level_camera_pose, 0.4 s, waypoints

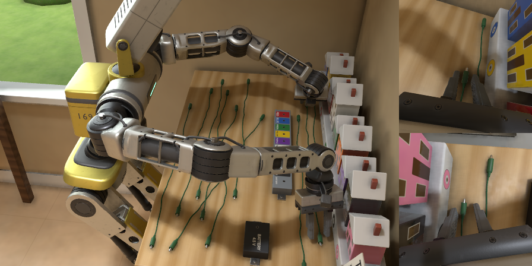R 295 924 771, 6 94 -34, -98 0 -19, 33. L 381 923 1385, 8 77 64, 99 0 -13, 25. Base. Camera 951, -1 61 79, 100 2 0
R574731443506594466402500481033 L595731596508577564599500487025 B500500500

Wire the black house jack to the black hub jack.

R574734443506594466402500481000 L595734596508577564599500488000
